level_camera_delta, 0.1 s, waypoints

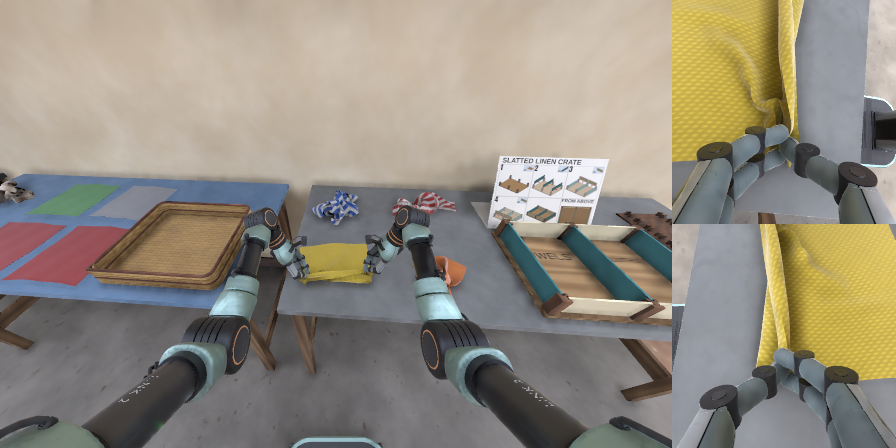R 112 619 463, -42 91 -3, -3 1 100, 0, tips 0 -3 145, 12 -1 146, -12 3 147. L -108 629 447, 45 89 -13, 6 -17 -98, 0, tips 0 5 142, 12 -4 144, -12 -5 145. Base. Head 0 42. Camera 671, 0 67 74, 100 0 0

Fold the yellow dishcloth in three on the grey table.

R501522522489497497500t500523486i500483490m500480489 L499514510491500501500t500479487i500516492m500518491 B500500500 E498500
